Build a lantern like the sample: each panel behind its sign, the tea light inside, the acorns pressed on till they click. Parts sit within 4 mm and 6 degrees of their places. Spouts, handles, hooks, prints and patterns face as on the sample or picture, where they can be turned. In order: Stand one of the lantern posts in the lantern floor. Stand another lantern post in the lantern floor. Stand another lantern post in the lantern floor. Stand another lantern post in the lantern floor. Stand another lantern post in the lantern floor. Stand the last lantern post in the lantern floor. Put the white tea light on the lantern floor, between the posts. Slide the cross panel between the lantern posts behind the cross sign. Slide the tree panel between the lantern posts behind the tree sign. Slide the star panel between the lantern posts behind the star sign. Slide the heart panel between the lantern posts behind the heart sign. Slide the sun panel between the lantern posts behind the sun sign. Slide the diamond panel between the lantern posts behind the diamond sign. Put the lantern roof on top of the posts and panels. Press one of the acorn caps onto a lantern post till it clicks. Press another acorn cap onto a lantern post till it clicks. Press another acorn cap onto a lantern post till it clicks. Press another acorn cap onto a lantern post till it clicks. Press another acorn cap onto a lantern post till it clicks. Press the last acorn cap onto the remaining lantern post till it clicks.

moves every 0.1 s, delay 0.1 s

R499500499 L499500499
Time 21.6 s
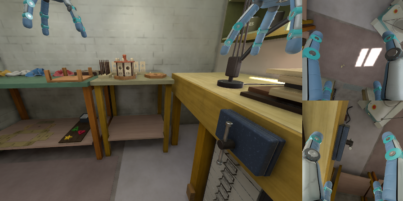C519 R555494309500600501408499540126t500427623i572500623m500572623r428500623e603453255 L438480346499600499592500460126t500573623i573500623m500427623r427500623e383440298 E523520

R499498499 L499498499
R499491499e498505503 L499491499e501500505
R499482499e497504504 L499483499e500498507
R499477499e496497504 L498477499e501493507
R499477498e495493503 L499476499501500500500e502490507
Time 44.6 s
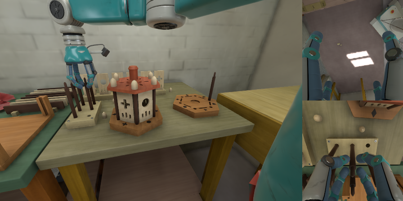C524 R440530354500600500446500416020t500485624i517500623m500518623r482500623e508476332 L363479212500600499571500570126t500573623i573500623m500427623r427500623e383452145 E455524

R500503499t500506500i494500500m500495500r506500500
Rt500506500i494500500m500495500r506500500
Rt500506500i494500500m500495500r506500500
Rt500501499i494500499m500499499r506500499
Rt500505497i493500497m500493497r506500497
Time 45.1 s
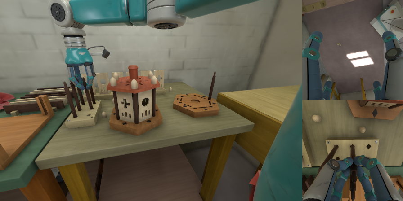C524 R440530354500600500446500416009t500492625i511500624m500514624r489500624e508476332 L363478212500600499571500570126t500573623i573500623m500427623r427500623e383452145 E455524

Rt500512493i484500490m500483491r516500490
R500499499t500517489i476500483m500475484r524500483
R500491499t500518488i474500481m500473482r525500481
R500481499i475500482r525500482
R505471503500501500500t500516489r524500483
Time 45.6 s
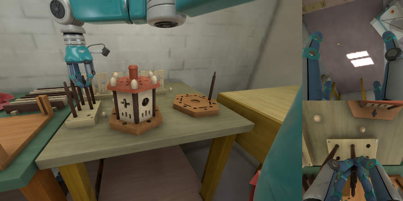C524 R440528354500600500446500416006t500494623i509500623m500513623r491500623e508475332 L363478212500600499571500570126t500573623i573500623m500427623r427500623e383452145 E455524

R513465509
R526472518500502500500m500474482
R537483525500503500500
R543491528500503500500
R545494527500503500500
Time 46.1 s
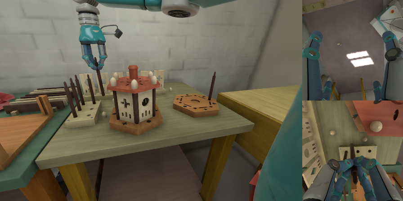C524 R454514364500600500442500418006t500494622i509500623m500513623r491500623e518468338 L363478212500600499571500570126t500573623i573500623m500427623r427500623e383452145 E455524

R547495524500503500500e547495516
R548496521500503500500 L500501498
R549497517500503500500
R551497514500503499500
R552496511500503499500
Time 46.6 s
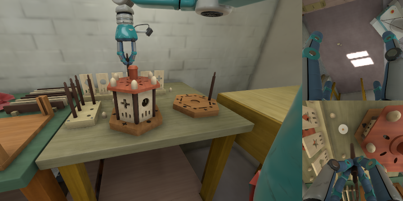C524 R480512376500600500438500422006t500494622i509500623m500513623r491500623e542467345 L363479212500600499571500570126t500573623i573500623m500427623r427500623e383452145 E455524

R552496507500503500500t500515490i475501482r524501483
R553497502500503500500i475501482r524501483
R553496498500502500500i475501482r524501483
R552496494500503500500i475502482r524502483e552487487
R551496490500503500500i475502481r524502483
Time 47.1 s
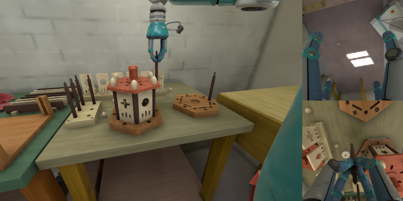C524 R510510379500600500434500425006t500494623i509500623m500513623r491500623e569464344 L363479212500600499571500570126t500573623i573500623m500427623r427500623e383452145 E455524

R551497486500503499500i475502481r524502483
R550497483500503499500i475502482r524502483
R549496479499503500500i476502482r524502483
R548496476499503500500i476502482r524502483
R546498473500503500500i476502482r524502483
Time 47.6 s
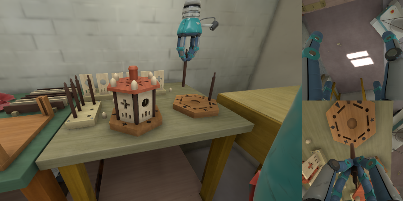C524 R537508370500600500430500429006t500494622i509500623m500513623r491500623e595454331 L363479212500600499571500570126t500573623i573500623m500427623r427500623e383452145 E455524

R545500472500503500500i475502482r524502483
R542505471500503500500i475502482r524502483
R536510472i475502482r524502483e520481462
R523516481500502500500i475502482r524502483
R509518492i475502482m500473482r524503483
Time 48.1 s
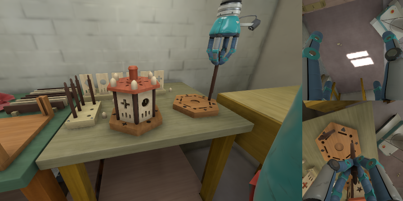C524 R560511355500600501426500432006t500494622i509500623m500513623r491500623e611440309 L363479212500600499571500570126t500573623i573500623m500427623r427500623e383452145 E455524

R502513497i475503482r524503483
Ri475503482r524503483
Ri475503482r524503483
R500500499t500515491i475503482r524503483
R500502501i475503482r524503483
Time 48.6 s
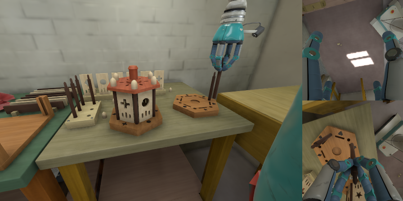C524 R561515354500600500426500433006t500494623i509500623m500513623r491500623e612439307 L363479212500600499571500570126t500573623i573500623m500427623r427500623e383452145 E455524

R501507506498500501500i475503482r524503483
R502514510497500501500i475503482r524503483
R503519509497500501500i475503482r524503483
R502521506498500501500i475503482m500473481r524503483
R500517502i475503482r524503483
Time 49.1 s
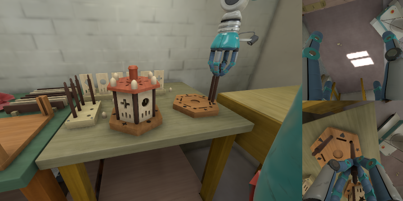C524 R563522358498600496426496433006t500494623i509500623m500513623r491500623e610441310 L363479212500600499571500570126t500573623i573500623m500427623r427500623e383452145 E455524

R500513499i475503482r524503483
R500510498i475503482r524504483
R499508498i475504482r524504483
R499509498i475504482r524504483
R500513498i475504482r524504483
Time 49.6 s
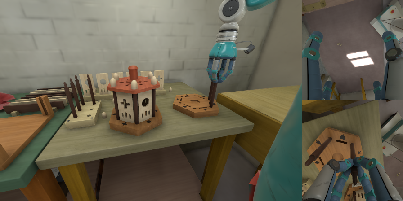C524 R563527359498600496426496433006t500494623i509500623m500513623r491500623e609443313 L363479212500600499571500570126t500573623i573500623m500427623r427500623e383452145 E455524

R500516498i475504482r524504483
R500516498i475504481r524504483
R500511498t500514491i475504482r524504483
Ri476504482r524504483
Ri476504482r524504483
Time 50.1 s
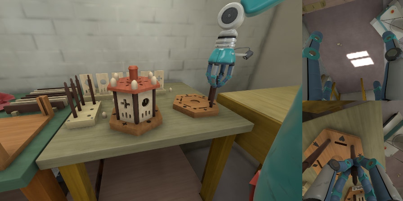C524 R563532359498600496426496433006t500494623i509500623m500513623r491500623e609444315 L363479212500600499571500570126t500573623i573500623m500427623r427500623e383452145 E455524

Ri476504482r524504483
Ri476504482r523504483
R499505498i476504482r523504483
Ri476504482r523504483
Ri476504483r523504484
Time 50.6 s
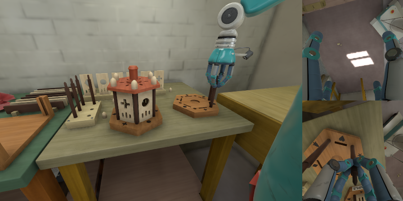C524 R563532359498600496426496433006t500494623i509500622m500513623r491500622e609444315 L363479212500600499571500570126t500573623i573500623m500427623r427500623e383452145 E455524

R499505498i476504483r523504484
Ri476504483r523504484
Ri476504482r523504484
R499505498t500511494i481502488m500479487r518502489
R499503498t500504498i493501497m500492497r507501497
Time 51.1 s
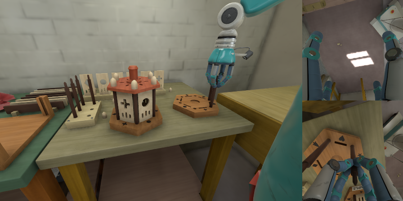C524 R563532359498600496426496433006t500494623i509500622m500513623r491500622e609444315 L363479212500600499571500570126t500573623i573500623m500427623r427500623e383452145 E455524

R499500498t500499500i501500500m500501500r499500500
R499500499t500498500i502500500m500502500r498500500
R499499499t500497499i503500499m500503499r497500499
R499489498t500496499i503500499m500503499r496500499
R498477498t500486500i512500500m500511500r488500500
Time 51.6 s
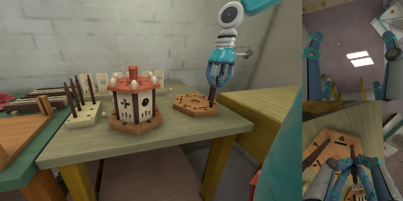C524 R563531359498600496426496433012t500491623i512500623m500516623r488500622e609444314 L363479212500600499571500570126t500573623i573500623m500427623r427500623e383452145 E455524

R496464499t500485501i513500501m500511501r488500501
R492458499500499500500m500507501r490500501
R477464500501498500500m500502500
R460475501501497501500
R451486502501497501500
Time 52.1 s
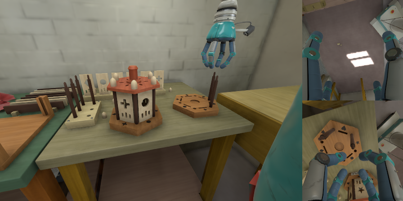C524 R555512359498600497427496432036t500475623i525500623m500525623r476500623e609442312 L363479212500600499571500570126t500573623i573500623m500427623r427500623e383452145 E455524

R448493502501497500500
R448497501501497500500
R448500501501497501500
R447501502501497501500e466518529
R447501502501497500500e463516526
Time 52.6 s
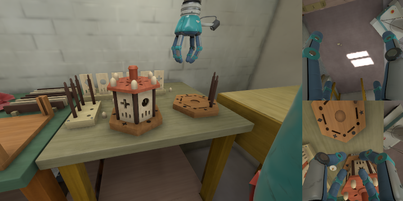C524 R527509361497600499431497427036t500475623i525500623m500525623r475500623e596453330 L363479212500600499571500570126t500573623i573500623m500427623r427500623e383452145 E455524

R448501501502497500500
R449502501502497501500
R448501502501497501500
R448501502501497501500
R448501501502497501500
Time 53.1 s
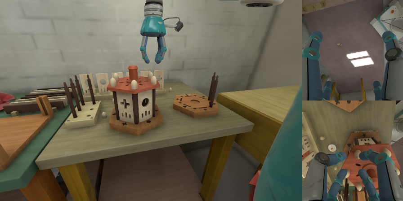C524 R498509363496600500436498424036t500475623i525500623m500525623r475500623e572462343 L363479212500600499571501570126t500573623i573500623m500427623r427500623e383452145 E455524

R448501501
R448501501501498500500
R449501501502497500500
R448501502502496501500
R448501502502497501500
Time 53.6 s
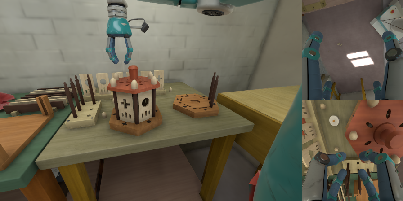C524 R470509365496600503440500420036t500475623i525500623m500525623r475500623e543466345 L363479212500600499571500570126t500573623i573500623m500427623r427500623e383452145 E455524

R449503501502497501500
R450504501502497501500
R453508502501498501500
R458513502501498501500
R473517501
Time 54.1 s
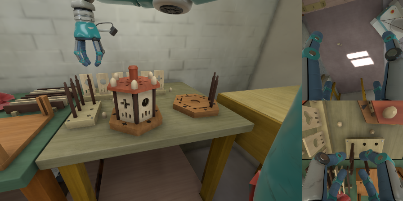C524 R443512366495600504444500417036t500475623i525500623m500525623r475500623e513467335 L363479212500600499571501570126t500573623i573500623m500427623r427500623e383452145 E455524

R488519500501499501500
R497514500
R499506500501500500500
hold
hold
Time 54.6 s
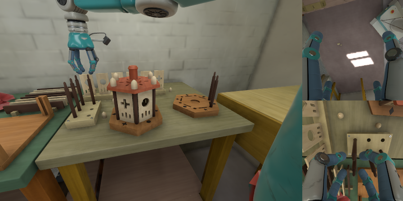C524 R437519367494600505446501416036t500475623i525500623m500525623r475500623e503470329 L363479212500600499571500570126t500573623i573500623m500427623r427500623e383452145 E455524

hold
hold
hold
R500500499
hold
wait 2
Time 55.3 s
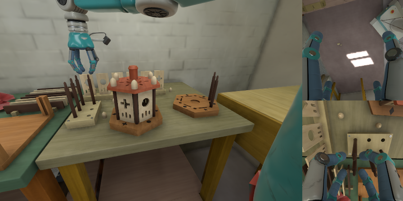C524 R438519367494600505445501416036t500475623i525500623m500525623r475500623e503470329 L363479212500600499571500570126t500573623i573500623m500427623r427500623e383452145 E455524

R500509498t500506500i494500500m500495500r505500500
R500517498
R501521499t500506500i494500500m500495500r505500500
R500521498t500506500i494500500m500495500r505500500
R500518498t500506500i494500500m500495500r505500500
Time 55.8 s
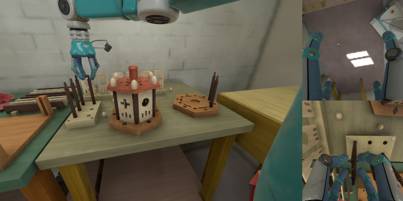C524 R438526367494600505445501416025t500481623i520500624m500520623r480500623e504473329 L363479212500600499571500570126t500573623i573500623m500427623r427500623e383452145 E455524

R500514498t500506500i494500500m500495500r505500500e504504504
R500508499t500506500i494500500m500495500r506500500
Rt500506500i494500500m500495500r506500500
Rt500506500i494500500m500494500r506500500
Rt500506499i493500499m500494499r506500499
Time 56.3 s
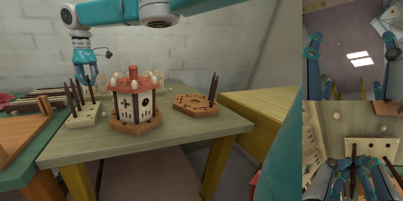C524 R438531367494600505446501416010t500490624i512500624m500514624r487500624e504475329 L363479212500600499571500570126t500573623i573500623m500427623r427500623e383452145 E455524

Rt500500499i498500499m500499499r506500499
Rt500508496i488500494m500489494r510500495
Rt500514491i479500486m500479487r519500488
R500499498t500519487i472500479m500472481r525500481
R500491498t500518488i473500481
R500481500t500517489r524500483
